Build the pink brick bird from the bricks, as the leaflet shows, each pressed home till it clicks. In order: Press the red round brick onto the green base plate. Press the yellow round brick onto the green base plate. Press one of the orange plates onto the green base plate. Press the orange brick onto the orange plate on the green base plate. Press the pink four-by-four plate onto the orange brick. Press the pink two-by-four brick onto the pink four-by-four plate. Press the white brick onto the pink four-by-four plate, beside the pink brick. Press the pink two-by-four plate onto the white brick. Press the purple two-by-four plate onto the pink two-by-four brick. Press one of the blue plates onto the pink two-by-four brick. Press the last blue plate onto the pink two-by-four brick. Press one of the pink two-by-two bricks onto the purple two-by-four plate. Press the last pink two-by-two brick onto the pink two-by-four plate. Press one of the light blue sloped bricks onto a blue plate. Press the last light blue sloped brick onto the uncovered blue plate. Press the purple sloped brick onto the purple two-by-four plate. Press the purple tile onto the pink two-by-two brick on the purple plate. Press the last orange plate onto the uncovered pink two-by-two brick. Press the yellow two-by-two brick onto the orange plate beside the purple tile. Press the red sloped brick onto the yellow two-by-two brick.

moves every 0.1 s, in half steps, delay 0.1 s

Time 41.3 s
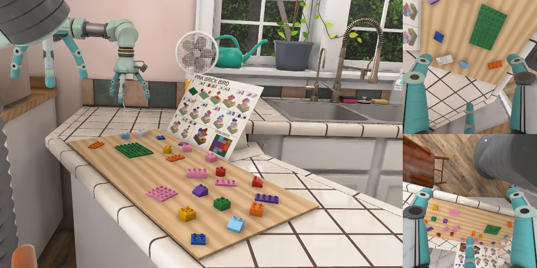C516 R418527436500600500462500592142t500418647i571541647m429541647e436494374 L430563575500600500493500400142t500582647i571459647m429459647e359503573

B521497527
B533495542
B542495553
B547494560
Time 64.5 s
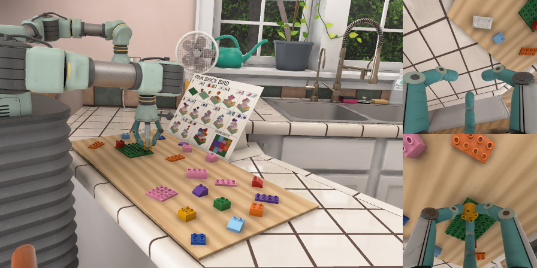C516 R455601544500600501422501438025t500479644i518510644m483510645e476532476 L416564617500600500527500404047t500532633i527484632m473484633e349503592

R499504497501500503500
R499502497
R499502497
Rm520489489
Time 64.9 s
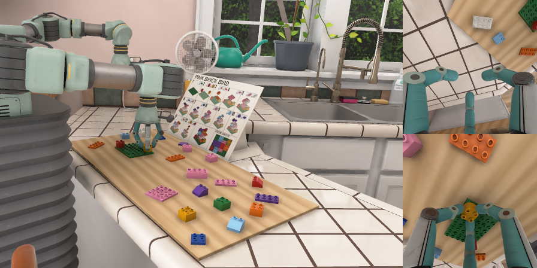C516 R455602544499600501422500438025t500479644i518510644m483510645e476533476 L416564617500600500527500404047t500532633i527484632m473484633e349503592

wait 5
R499504497
R499512497
R499518497
R500522496
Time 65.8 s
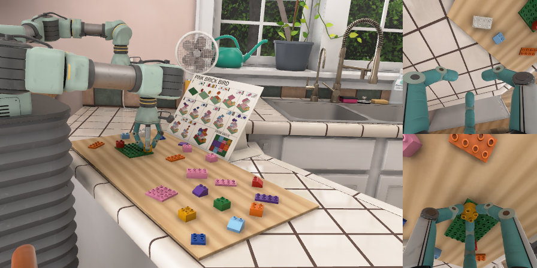C516 R455602544499600501422500438025t500479644i517510644m483510645e475533476 L416563617500600500527500404047t500532633i527484632m473484633e349503592

R500522496i476485484m521489489
hold
hold
R499508497t500514494i481488489m516492493 L497494482500504500500
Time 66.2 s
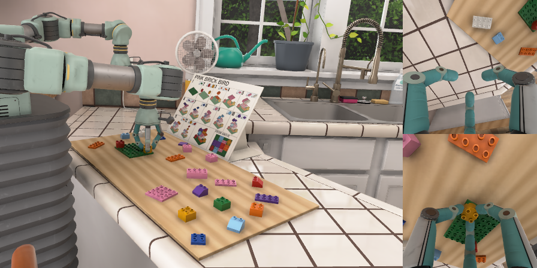C516 R455603544499600502422501438025t500479644i518511644m483510645e475534476 L416563617500600500527500404047t500532633i527484632m473484633e349503592

R500500496t500505498i493495497m506497498 L493496458500510500500
R500498496t500499500i501500500m499500500 L483510417500522500500
R500498496t500498500i501501500m498501500 L476532382500530500500
R499496497t500497500i502501500m498501500 L470552357500536500500
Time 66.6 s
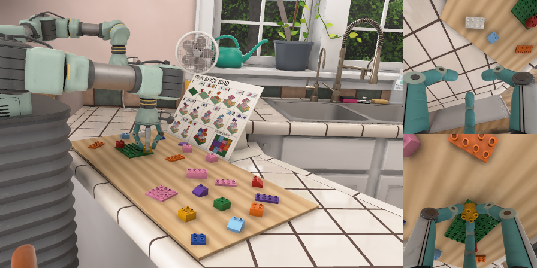C516 R455603544499600501422500438029t500477644i519512644m481512645e475533476 L414565608500600500518500402047t500532633i527484632m473484633e344504593

R499490497t500497500m498501500 L468566349500538500500
R499474497 L467572347500538500500
R502456492t500500499i501500500 L468580349499538502500
R518438474500496500500t500498501i503501501m496502501 L468582352497538501500
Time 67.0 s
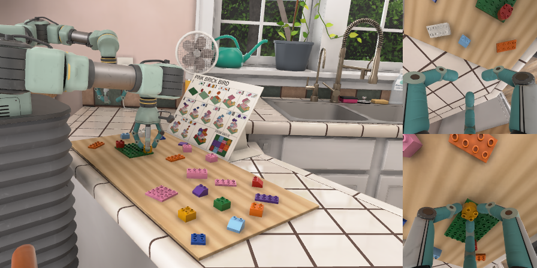C516 R455600544499600501422500438033t500475644i521512644m479512645e476532476 L409577584500600501497501400047t500532633i527484632m473484633e340509595

R538430448500490500500t500497502i504502502m496502501 L469586355497536501500
R564426417500484500500t500496502i504502502m496502501 L470588365498534499500
R583426394500478500500i503502501 L474586377500530500500
R595428378500476500500 L481574409500522500500
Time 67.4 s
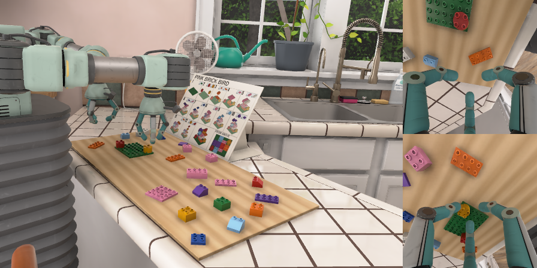C516 R463589534500600501426501432041t500471646i524514646m475514646e483523465 L404591562500600500477500403047t500532633i527484632m473484633e344517595

R599430371500474500500t500499500m499501500 L488556439500516500500
R601434369498472499500 L493534470
R602438367498472499500i501500500
R602440367498472499500
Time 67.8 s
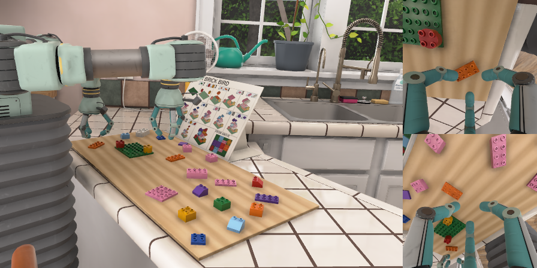C516 R480579513500600501438501422043t500470646i526515646m474515646e490514442 L403599554500600500470501404047t500532633i527484632m473484633e348522595

R603442368498474499500
R603444368498472499500
R603446368498472499500
R604450367497472501500
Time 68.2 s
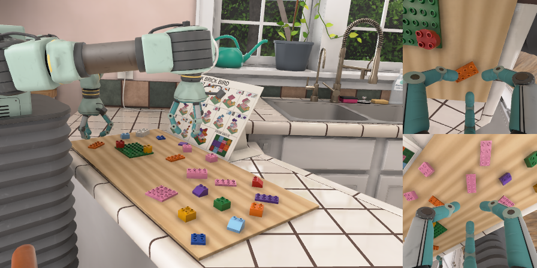C516 R497570492500600501450501413044t500470646i526515646m474515646e491508421 L403599554500600500470500404047t500532633i527484632m473484633e348523595

R604452367500472500500
R599460371500474500500
R592468380498474499500
R570484407498480499500
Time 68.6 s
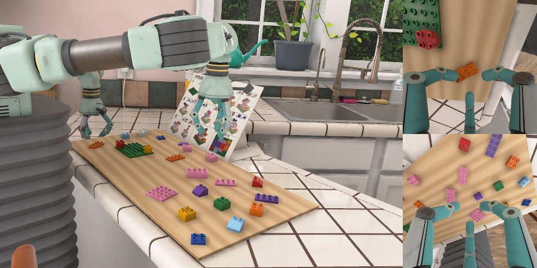C516 R514563471499600501464501407044t500470646i526515646m474515646e489505404 L403599554500600500470500404047t500532633i527484632m473484633e348523595

R548496436498486499500
R525502466498492499500
R509502485
hold
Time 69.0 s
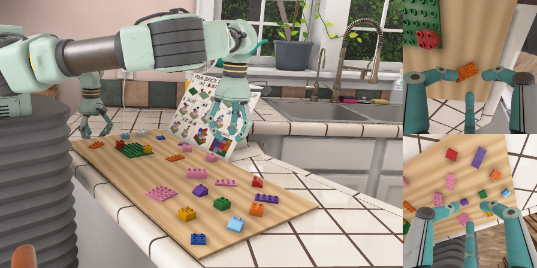C516 R521563462499600500470500405044t500470646i526515646m474515646e487505400 L403599554500600500470500404047t500532633i527484632m473484633e348523595

hold
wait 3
R493496503 L497498501
hold
hold
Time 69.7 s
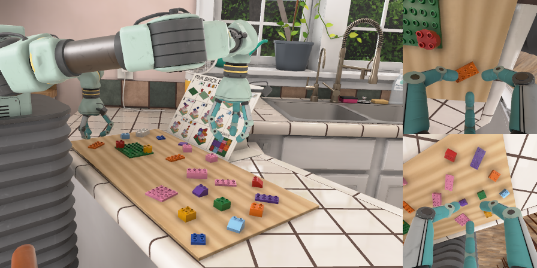C516 R520563462500600500470500405044t500470646i526515646m474515646e487505400 L403599554500600500470500404047t500532633i527484632m473484633e348523595

hold
L497498501
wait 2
L499512502
L499526502
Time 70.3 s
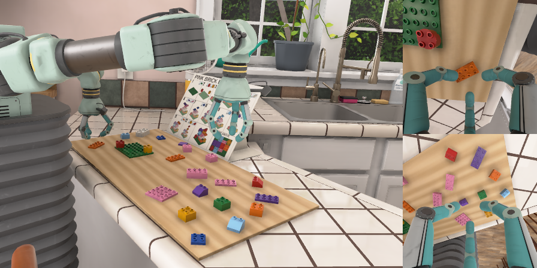C516 R520563463500600500470500405044t500470646i526515646m474515646e487505400 L403599554500600500470500404047t500532633i527484632m473484633e348523595

L499542502
L499548502
L500542500
L500532500
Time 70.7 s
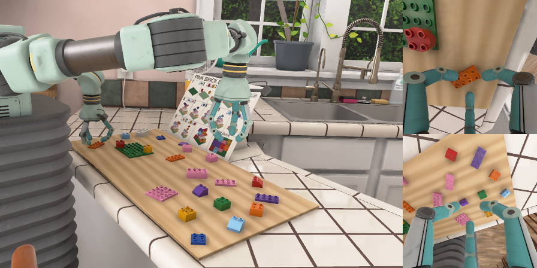C516 R520563463500600500470500405044t500470646i526515646m474515646e487505400 L403607555500600500471500404047t500532633i527484632m473484633e349527594

L498518499
hold
hold
hold
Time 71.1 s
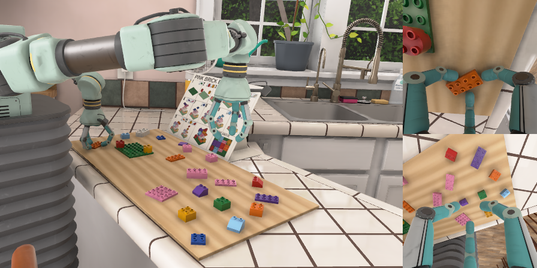C516 R520563463500600500470500405044t500470646i526515646m474515646e487505400 L403609555500600500470500404047t500532633i527484632m473484633e349529594

hold
Lt500496500i496502501m504503500
hold
Li496502500m504502500
Lt500494500i495503500m504502500
Li495503500m504502500
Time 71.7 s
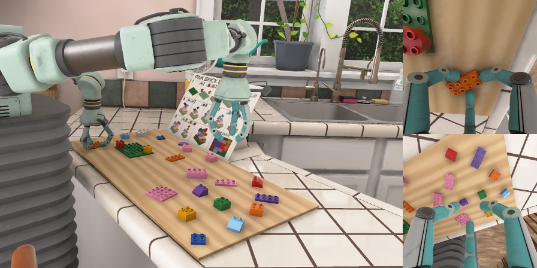C516 R520563463500600500470500405044t500470646i526515646m474515646e487505400 L403609555500600500470500404039t500528633i524486633m477487633e349529594

Lm504502500
Lt500501499i498501499m502501499
Lt500498498i494503496m506503496
Lt500495497i490505494m510505494
Lt500494497i489505493m511506494
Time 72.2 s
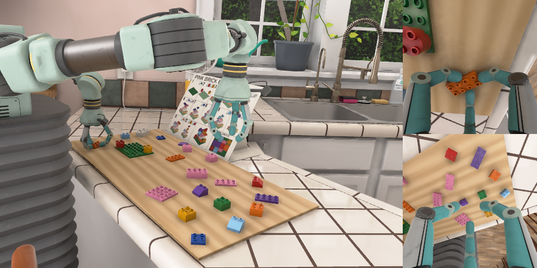C516 R520563463500600500470500405044t500470646i526515646m474515646e487505400 L403609555500600500470500404034t500525632i522488633m478488633e349529594

Lm511505494
hold
Li488504494
hold
Lt500499500i491501496m509501496
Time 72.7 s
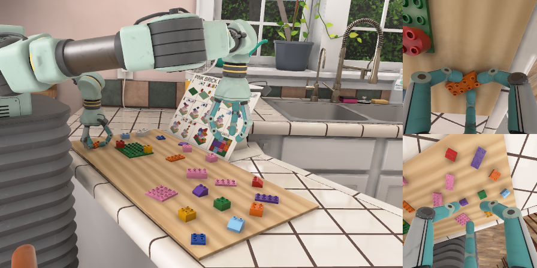C516 R520563463500600500470500405044t500470646i526515646m474515646e487505400 L403609555500600500470500404032t500523631i522490632m478489633e349529594

hold
L498494499
L505474499500496500500
L518450494500488500500m509501495
L546428486500470500500
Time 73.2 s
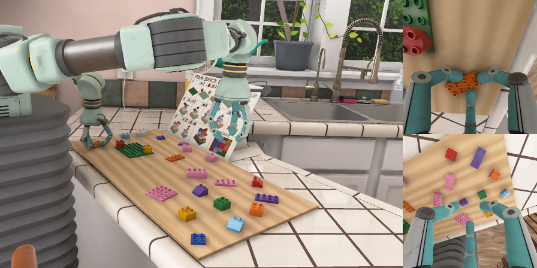C516 R520563463500600500470500405044t500470646i526515646m474515646e487505400 L404607555500600500471500404032t500523632i522490632m478489633e350527594

L578418475500448500500i490500495
L606424468500432500500
L623438463500422500500m510501495
L629460461500418500500i489501495m511502495
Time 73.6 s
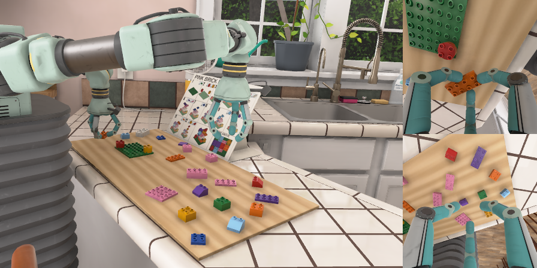C516 R520563463500600500470500405044t500470646i526515646m474515646e487505400 L416595551500600501499501400032t500523632i522489632m478489632e363523590

L630480460501416498500t500498499i488502494m512502494
L622506462501420498500i487502493m513503493
L607528467501428498500
L576542476501448498500m514503493
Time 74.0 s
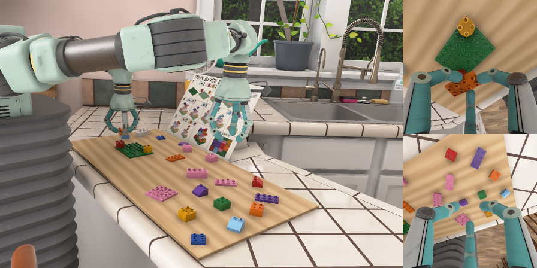C516 R520563463500600500470500405044t500470646i526515646m474515646e487505400 L437593545499600501543501410032t500522632i522489632m478489632e381525581

L546544486501468498500m514502493
L519532495
Lt500501500i490500495m510500495
hold
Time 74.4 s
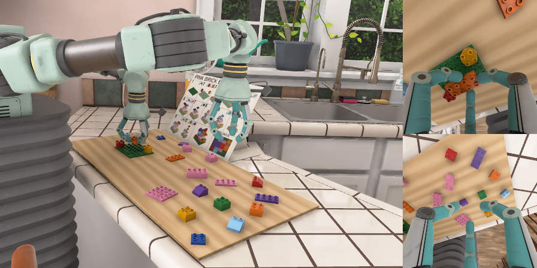C516 R520563463500600500470500405044t500470646i526515646m474515646e487505400 L446600542499600501560501420032t500522631i522489632m478489632e385530577

Li489500495m511501495
Lt500498499i492503496m508503496
Lt500496498i491504495m509504495
R497498501 Li489504494m511505494
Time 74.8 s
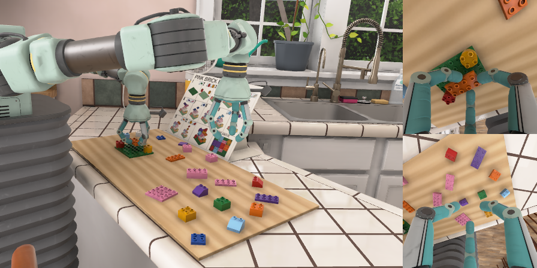C516 R520563463500600500470500405044t500470646i526515646m474515646e487505400 L446600542499600501560501420032t500523631i522490632m478489632e385531577

Lt500496498
hold
hold
L497508501497500498500i489504494m511503495
L497520501495500497500m511502495e492532502
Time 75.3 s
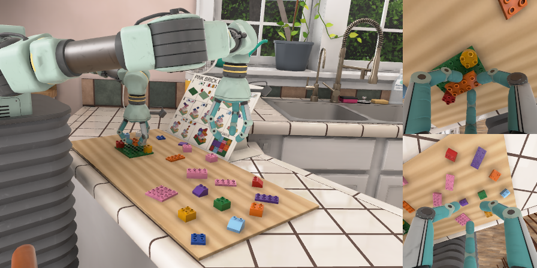C516 R520563463500600500470500405044t500470646i526515646m474515646e487505400 L446600542500600501560501420031t500522631i522489632m478491632e385531577

L497530501e493536500
L497532501
L497524501
L499514502
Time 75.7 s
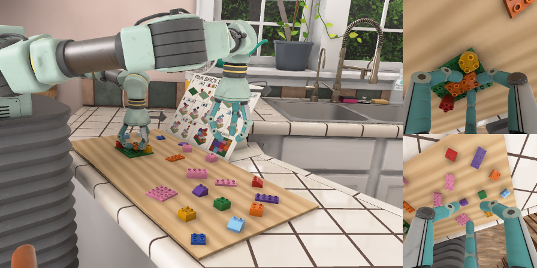C516 R520563463500600500470500405044t500470646i526515646m474515646e487505400 L446605542501600499560499420031t500522631i522489632m478491632e384536577

L499506502m511501495
L497504501
hold
L497502501
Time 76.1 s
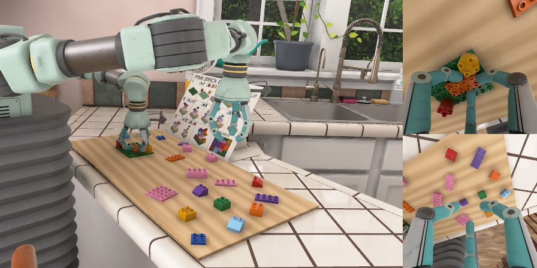C516 R520563463500600500470500405044t500470646i526515646m474515646e487505400 L446607543501600499560499420031t500522631i522490632m478490632e384536577

L497502501t500498499i490503495m510501496
Lt500497498i489504494m511501495
Lm512501495
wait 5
L497500501t500498499i494502497m506500497
L497498501t500500501i499500500m501500500
Lt500502500i501499500m499499500
Lt500503500i503498500m497498500
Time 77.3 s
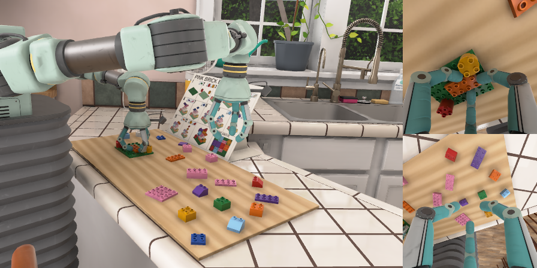C516 R520563463500600500470500405044t500470646i526515646m474515646e487505400 L446607543501600499560499420032t500522631i522490632m478490632e384536576

L496494500t500505500i504498500m496498500
L497488498t500506500i504497500m496497500
L497474498t500505501m498497501
L498462499i501497500
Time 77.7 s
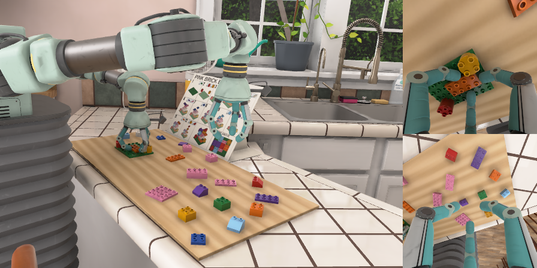C516 R520563463500600500470500405044t500470646i526515646m474515646e487505400 L446606542501600499560499420042t500528631i526487632m474487632e384536577

L497454501m500498500
L497456501
L496470500m500499500
L497482501
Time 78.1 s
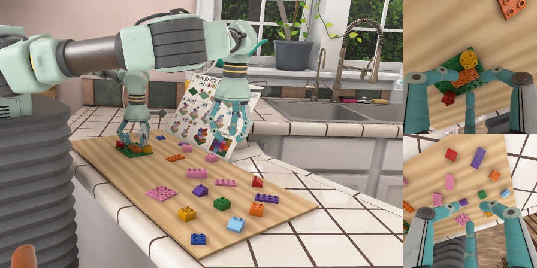C516 R520563463500600500470500405044t500470646i526515646m474515646e487505400 L446599542501600499560499420044t500530632i526485632m474485632e384531577

hold
hold
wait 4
L496500500t500491500i493504500m507504500
L493500503t500487500i490506500m510506500
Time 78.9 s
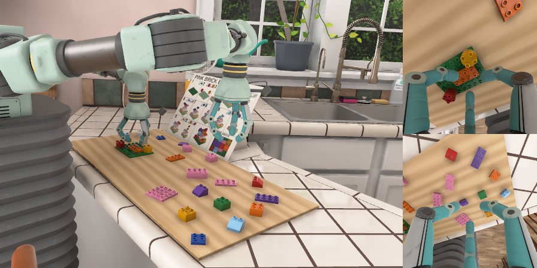C516 R520563463500600500470500405044t500470646i526515646m474515646e487505400 L446599543501600499560499420044t500530632i526485632m474485633e384531577

L490504508i490506500m511506500
L488508512t500502500i498501499m502501499
L487512513502500501500t500498497i493504495m507504495
L487516513t500499500i496502500m503502500
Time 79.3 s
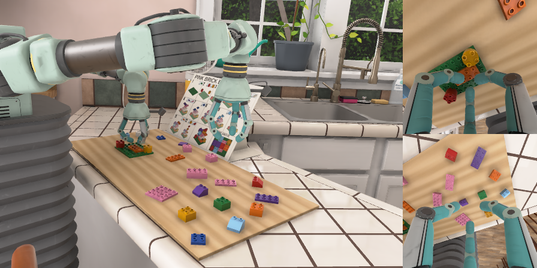C516 R520563463500600500470500405044t500470646i526515646m474515646e487505400 L445600544501600499560499420024t500521632i518490632m483490632e383532578

L489516510i497501502
L492514509t500498502i499500503
L495510504t500497499i496502498m504502498
L496506502t500492496i490506493m511506493
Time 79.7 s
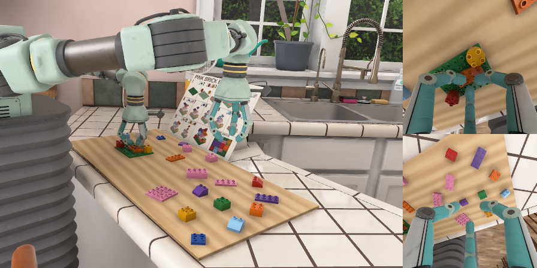C516 R520563463500600500470500405044t500470646i526515646m474515646e487505400 L444602545500600500560500420017t500517632i514492633m486492632e382533579

L496510500t500499499i498501499m502501499
L496514500t500501502i503498503m497498503
L496522500m494496504
L497528501
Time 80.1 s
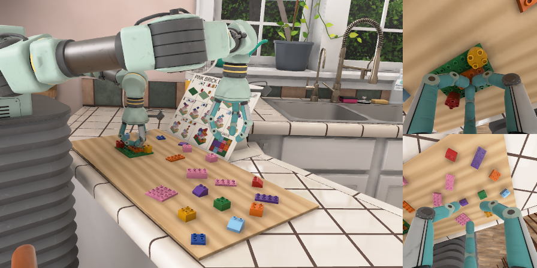C516 R520563463500600500470500405044t500470646i526515646m474515646e487505400 L444605546500600500560500420011t500515632i511494631m489494631e382534579

L497532501i502499501
L497538501i503499502m498499502
L497538501m497499503
L496530500t500502503m497499504
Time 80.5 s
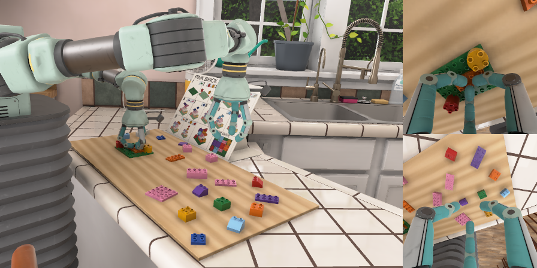C516 R520563462500600500470500405044t500470646i526515646m474515646e488505400 L444606546501600500560499420012t500514630i511492630m488493630e382536578

L495518501t500502502i502500502m499500502
L495504501t500500501i499502501m502502501
L495494501t500498500i496504499m504503499
L496484500t500497500
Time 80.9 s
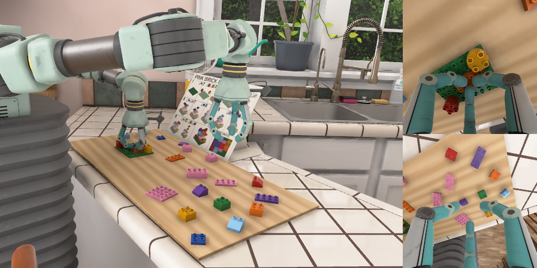C516 R520564463500600500470500405044t500470646i526515646m474515646e488506400 L444606546500600500560500420010t500513630i511493629m489494629e382535578

L496482500
Lt500504503i505497504m495497504
Lm495497504
hold
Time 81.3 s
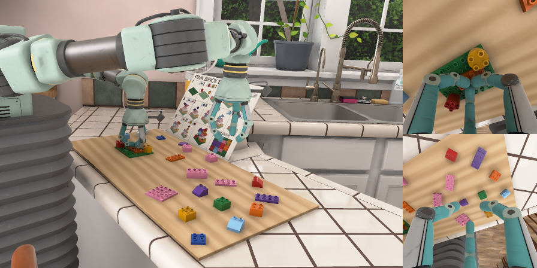C516 R520563463500600500470500405044t500470646i526515646m474515646e487505400 L444605546500600500560500420008t500513631i510495630m490494630e382534579

Lt500501501
hold
hold
hold
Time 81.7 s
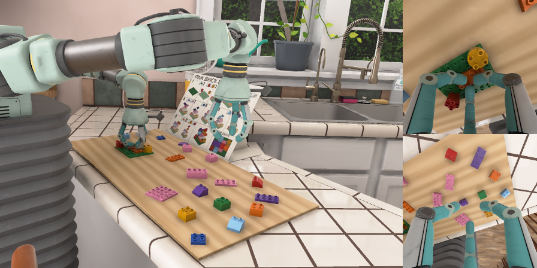C516 R520563463500600500470500405044t500470646i526515646m474515646e487505400 L444604546500600500560500420015t500515633i513492633m487493632e382534579

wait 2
R506506490t500498500i501501500m498500500 L497480501
R519520476 L496464502500496500500
R537552455 L493448515500478500500
R551582440 L487444529500454500500
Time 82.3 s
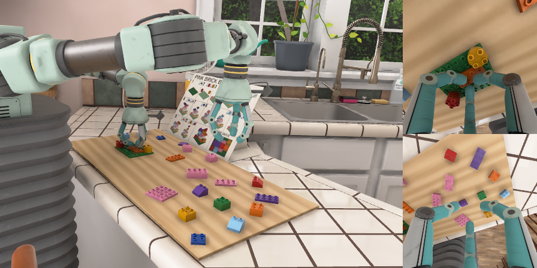C516 R522565461500600500470500405046t500469646i527515646m473515646e487507398 L444601546500600500560500420015t500515633i513492633m487493632e382531579

R560606431 L480442549500428500500
R563618431 L473442561500408500500
R558616435 L471444571500396500500
R550606441499498497500 L467448574500390500500
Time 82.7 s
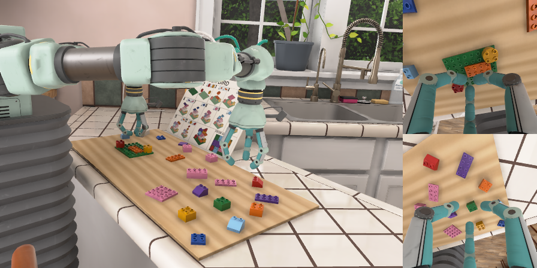C516 R532582450499600500470500405047t500468646i527516646m472515646e488516396 L441592553500600500586500450015t500515633i513492633m487493632e375527584

R536582456 L469450575500388500500
R522558471 L469452575500388500500e459494522
R508530486 L469452575500388500500e464500518
L469454575500388500500e464498518
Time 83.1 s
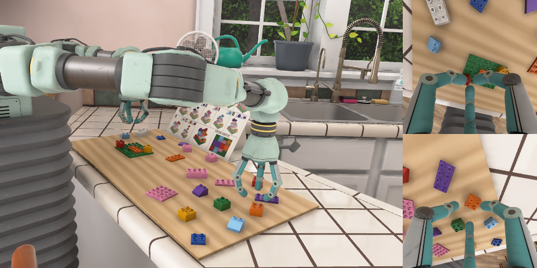C516 R538596443500600500471500404047t500468646i527516646m472515646e488522396 L436585566500600500600500510015t500515633i513492633m487493632e368526588

R498500499e504502509 L469456575500388500500
L466460575500388500500
L467458574500388500500
L469456575500388500500
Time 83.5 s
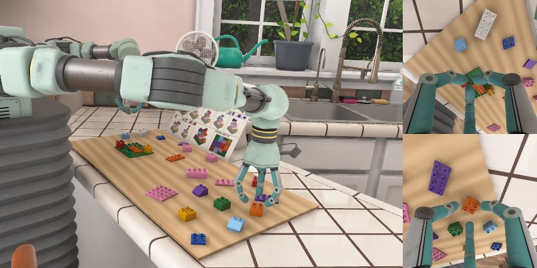C516 R539597443500600500471500404047t500468646i527516646m472515646e488521396 L432578578501600500575500567015t500515633i513492633m487493632e361524591

L469460575500388500500
L470460576500388500500e481498505
L469462575499388502500
L469464575499386502500
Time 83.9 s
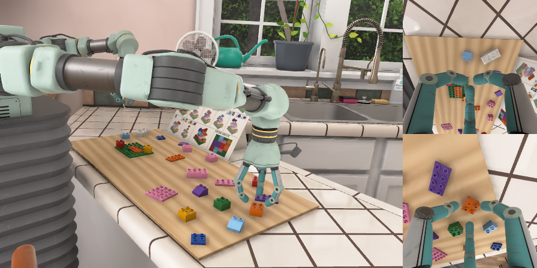C516 R539597443500600500471500404047t500468646i527516646m472515646e488521396 L427571590500600500521500598015t500515633i513492633m487493632e357524592

L468464576500386500500
L468466576502386501500
L469468575502388501500e490480501
L467470574500388500500e492476502
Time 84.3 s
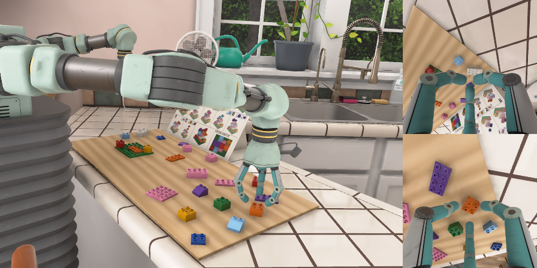C516 R539597443500600500471500404047t500468646i527516646m472515646e488521396 L422566602500600500458500591015t500515633i513492633m487493632e354522593

L468474572500392500500e495472501
L471480567500400500500
L478492552500422500500
L484502535501446498500
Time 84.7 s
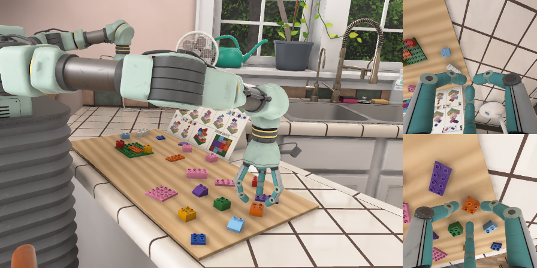C516 R539597443500600500471500404047t500468646i527516646m472515646e488521396 L418562614500600499414500552015t500515633i513492633m487493632e352518594

L490506517503470499500
hold
L496500502500496500500
hold
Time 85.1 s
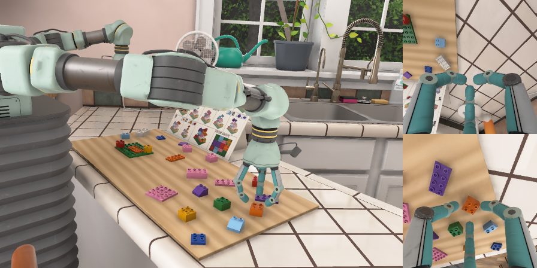C516 R539597443500600500471500404047t500468646i527516646m472515646e488521396 L417563617500600500406500535015t500515633i513492633m487493632e351519594

hold
hold
hold
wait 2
R497512501
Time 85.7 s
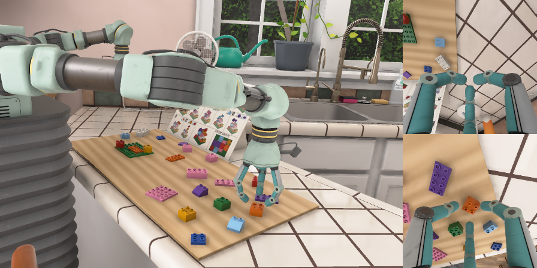C516 R539597443500600500471500404047t500468646i527516646m472515646e488521396 L417563617500600500406500535015t500515633i513492633m487493632e352519594

R497528501500502500500
R497536501
R497534501
R497520501
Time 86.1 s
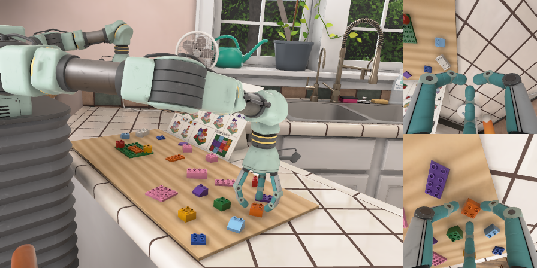C516 R539603443500600500470500405047t500468646i527516646m472515646e488524397 L417564617500600500406500535015t500515633i513492633m487493632e352519594

L497496498
hold
hold
hold
